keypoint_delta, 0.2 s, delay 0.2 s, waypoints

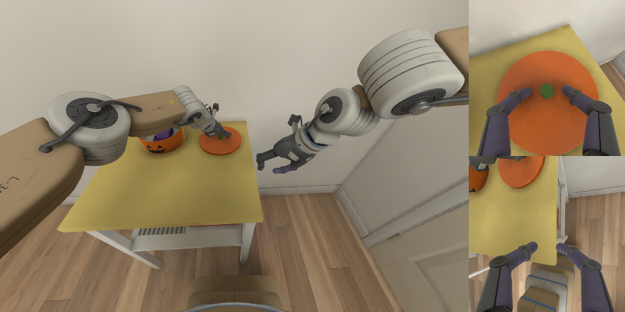R 98 349 287, -33 90 27, 94 33 2, 30, tips 0 -23 146, 0 23 146. L -65 445 555, 20 79 58, 95 -1 -32, 50, tips 0 34 146, 0 -33 147. Base. Head 0 46. Camera 480, 0 72 69, 100 0 0

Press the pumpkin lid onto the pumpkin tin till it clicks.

R500500500496498500504502500t500499499i500500500 L501502501502501499493500501t500500500i500499500 B500499500 E502498
